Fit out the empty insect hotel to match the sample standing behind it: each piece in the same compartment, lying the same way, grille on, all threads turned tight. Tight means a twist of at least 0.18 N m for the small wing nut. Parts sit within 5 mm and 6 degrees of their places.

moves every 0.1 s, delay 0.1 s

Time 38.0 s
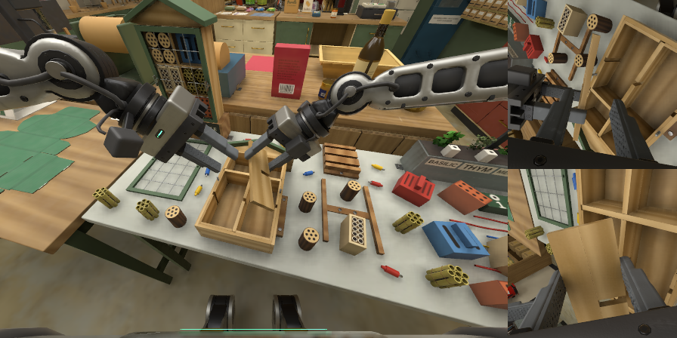C548 R500572318430571499571570502057e600510288 L487557304570571501429570500040e383520275 E500549

hold
hold
hold
L503503500
L507507500
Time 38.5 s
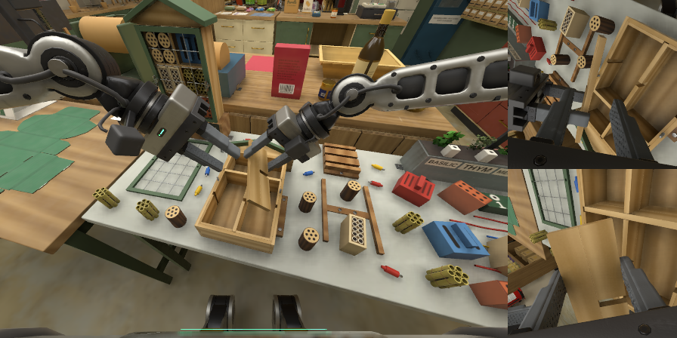C548 R500571318429571500571571500057e600509288 L488556304571571500429571500040e383520275 E500549

L511511500
L513512500
L513513500
L513514500e509499511
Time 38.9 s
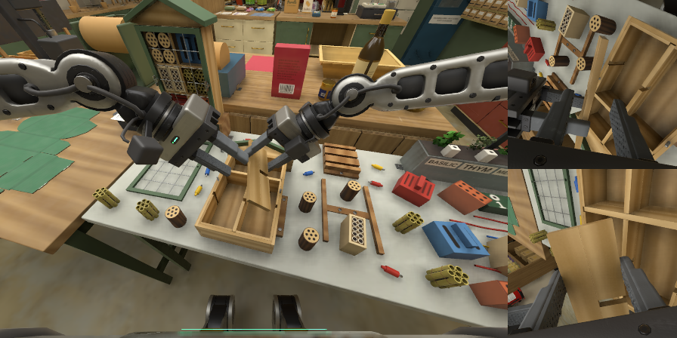C548 R500571318429571500571571500057e600509288 L492560304571571500429571500040e386520279 E500549

L514514500
L513512500
L511511500
L508508500
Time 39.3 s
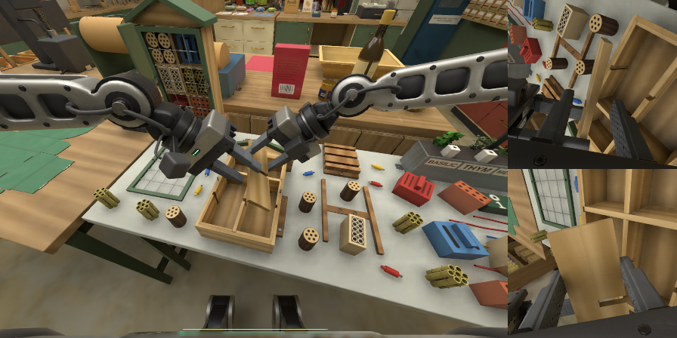C548 R500571318429571500571571500057e600509288 L498567304571571500429571500040e390521284 E500549

L505504499
hold
hold
hold
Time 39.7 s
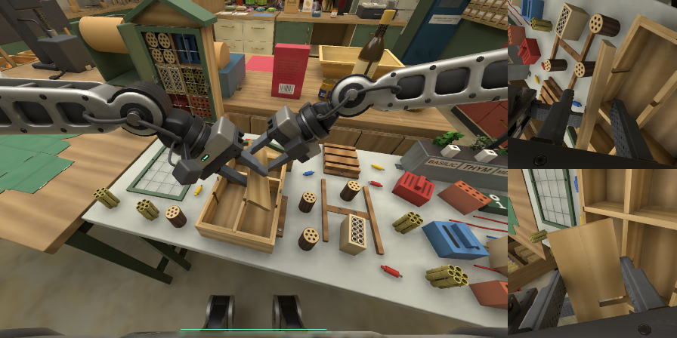C548 R500571318429571500571571500057e600509288 L500569304571571500429571500040e392521286 E500549

L500500501500500500460
hold
hold
hold
hold
